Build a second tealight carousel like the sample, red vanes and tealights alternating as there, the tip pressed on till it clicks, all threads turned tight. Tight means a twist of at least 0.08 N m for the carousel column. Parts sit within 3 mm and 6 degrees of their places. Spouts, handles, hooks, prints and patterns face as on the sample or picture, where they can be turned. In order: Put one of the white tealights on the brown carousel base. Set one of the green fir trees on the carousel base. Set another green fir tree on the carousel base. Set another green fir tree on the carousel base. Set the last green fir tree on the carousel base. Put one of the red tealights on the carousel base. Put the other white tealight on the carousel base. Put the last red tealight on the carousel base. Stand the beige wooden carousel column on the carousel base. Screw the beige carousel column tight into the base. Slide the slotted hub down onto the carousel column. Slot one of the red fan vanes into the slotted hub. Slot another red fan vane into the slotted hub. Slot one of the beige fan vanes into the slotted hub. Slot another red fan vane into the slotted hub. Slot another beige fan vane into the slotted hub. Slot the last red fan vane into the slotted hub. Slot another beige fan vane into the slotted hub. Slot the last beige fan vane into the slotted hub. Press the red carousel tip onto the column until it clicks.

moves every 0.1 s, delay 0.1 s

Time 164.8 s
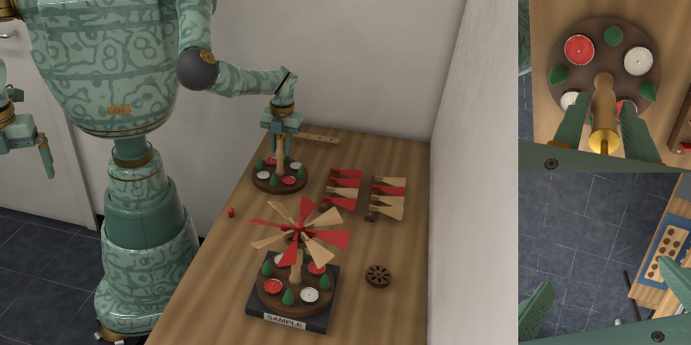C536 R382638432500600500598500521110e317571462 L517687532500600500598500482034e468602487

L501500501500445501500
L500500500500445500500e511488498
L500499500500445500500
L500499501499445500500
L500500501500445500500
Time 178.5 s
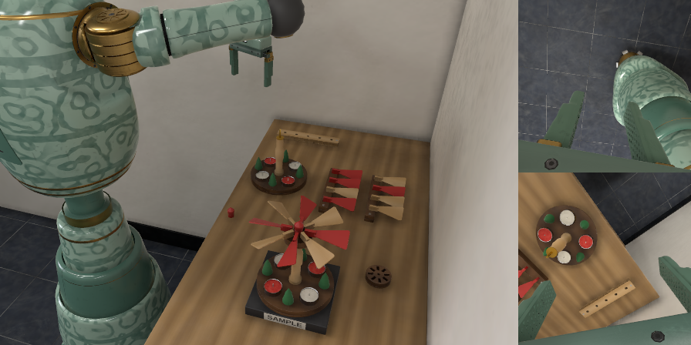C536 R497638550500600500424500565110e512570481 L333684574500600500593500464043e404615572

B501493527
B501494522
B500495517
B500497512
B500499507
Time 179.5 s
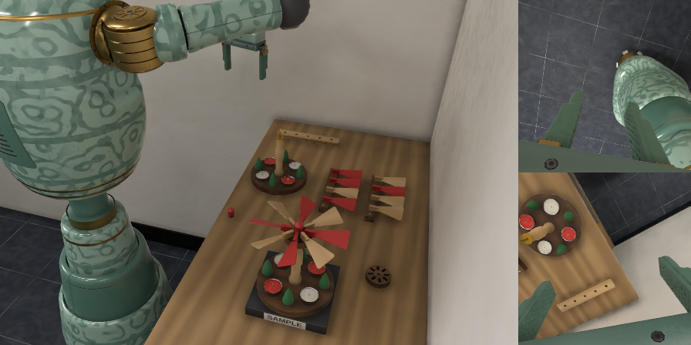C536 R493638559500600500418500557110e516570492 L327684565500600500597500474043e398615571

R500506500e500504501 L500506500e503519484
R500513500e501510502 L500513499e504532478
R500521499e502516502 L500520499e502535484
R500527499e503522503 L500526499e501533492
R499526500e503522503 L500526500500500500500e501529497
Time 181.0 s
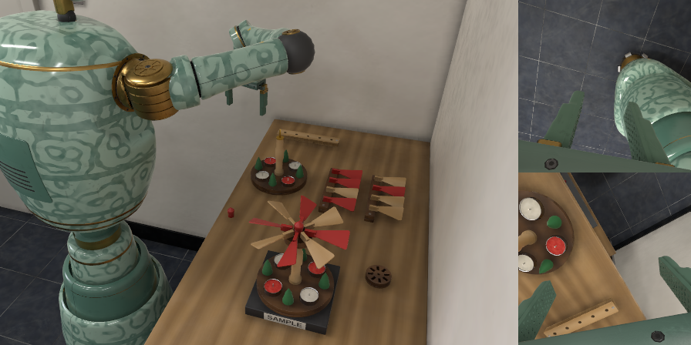C536 R493666559500600500418500557110e521597494 L327713566499600500597500474043e400656565

hold
R499501499
hold
R500500500500500500466
R503490495499505500500
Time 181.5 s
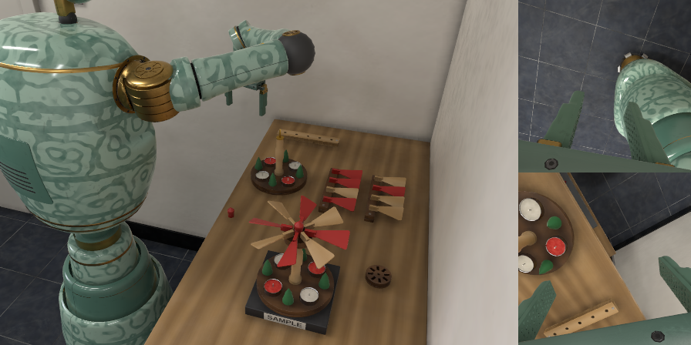C536 R493666559500600500418500557110e521597494 L327713566500600500597500474043e400656565

R508478487498511499500
R517477473498517499500
R526484458497522499500
R533493449496524499500
R535500446496525498500
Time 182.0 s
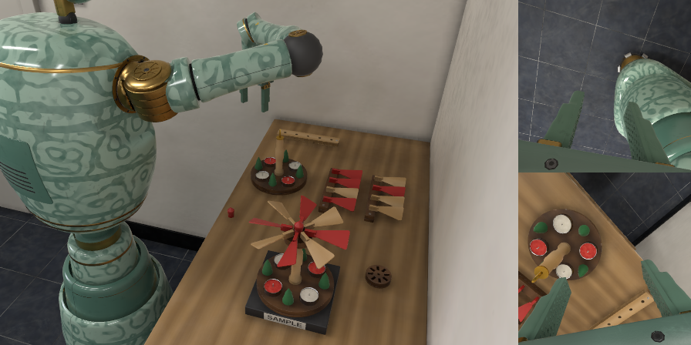C536 R501658546500600497436503577076e523593483 L327713566500600500597500474043e400656565

R535505445496525497500
R534506445496526497500
R534507445496526497500
R535507445496525496500
R535507445496525496500
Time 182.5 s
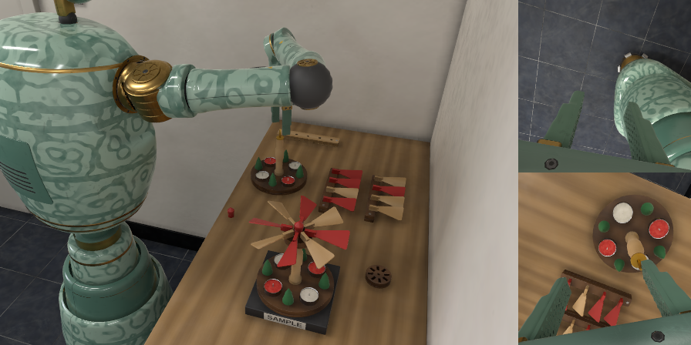C536 R519660518501600490477510597076e525597454 L327713565500600500597500474043e400656565

R535507445496526496500
R535507445496526495500
R536507445496525495500
R536507445496525494500
R535507445496525494500
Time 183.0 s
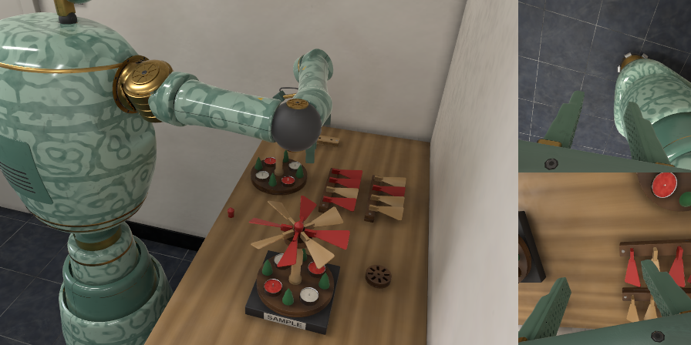C536 R536664489502599484522515596076e517606430 L327713565500600500597500474043e400656565

R535507445496525494500
R536507445496525493500e483512478
R536507445496525493500
R535508445497525493500
R535512445497525492500
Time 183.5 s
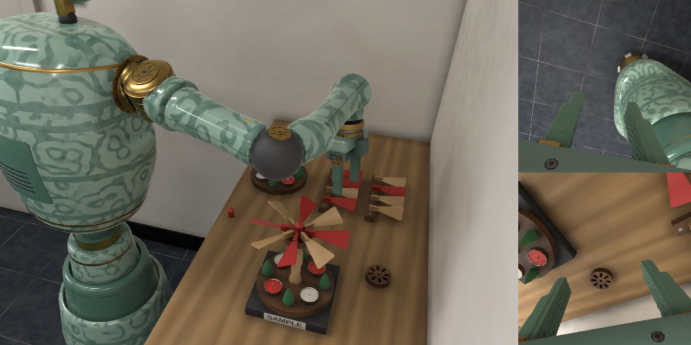C536 R556668458503597476567516572076e507613416 L327713565500600500597500474043e400656565

R534517447497524492500
R530527453496524492500
R526537460496523492500e504496504
R520547470497523491500e511492511
R513554479498522491500e515491517
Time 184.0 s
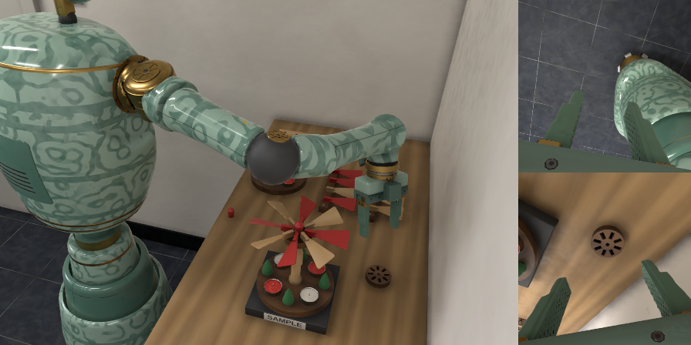C536 R570685435504595469593508536076e508612417 L327713565500600500597500474043e400656565

R507550488498518492500e516494520
R503539494499513494500e515497519
R501523498500507496500
R500509500
hold
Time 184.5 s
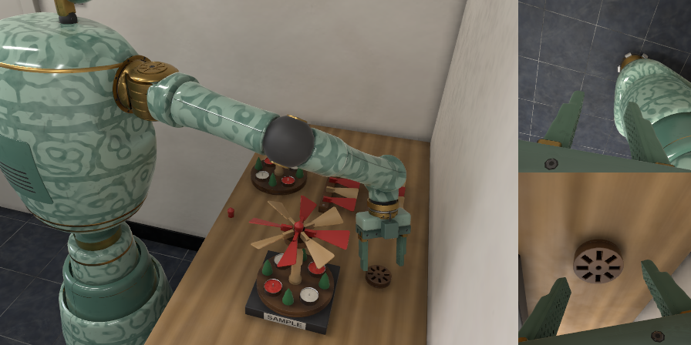C536 R572701432505594466599500516076e514610424 L327713566500600500597500474043e400656565

R500500500500500500500
hold
R500499500
hold
R499500500
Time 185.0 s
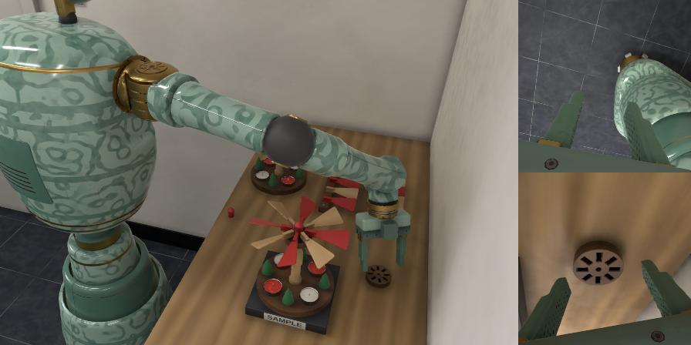C536 R572701432506594466599500516076e514610425 L327713566500600500597500474043e400656565

R498506497
R495514494500501500500
R496516494
R497514497
R499508500
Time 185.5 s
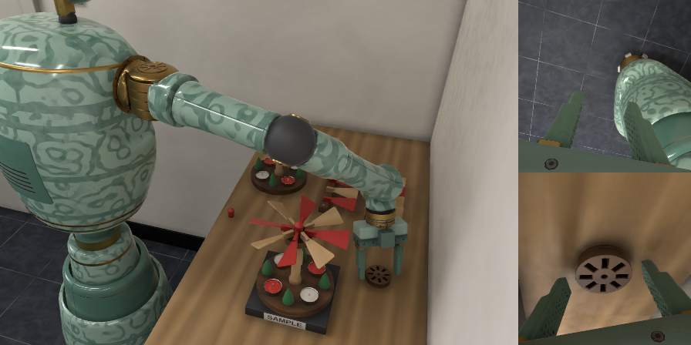C536 R571707430505594466599500515076e515611426 L327713565500600500597500474043e400656565

hold
R500500500
hold
R500500500500500500472
hold
hold
